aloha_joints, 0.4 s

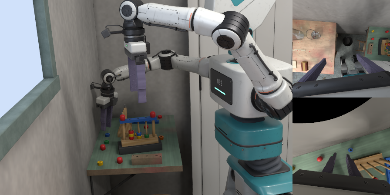R joints 97 63 -108 68 -88 74 -136, 533 -530 75, 11 -9 -99, -62 -79 0, 40. L joints 144 13 -125 65 -37 99 -141, 473 121 415, 0 0 -100, 0 -100 0, 128. Torso joints 385. Base. Camera 674 1291 750, -18 -94 -28, -98 21 -6
[2.515, 0.235, -2.189, 1.143, -0.637, 1.729, -2.457, 1.00, 1.690, 1.098, -1.893, 1.193, -1.545, 1.287, -2.380, 0.31, 0.385, 0.000, 0.000, 0.000]

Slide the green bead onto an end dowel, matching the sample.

[2.515, 0.236, -2.189, 1.144, -0.637, 1.729, -2.457, 1.00, 1.635, 1.088, -1.898, 1.299, -1.590, 1.189, -2.386, 0.31, 0.385, 0.000, 0.000, 0.000]
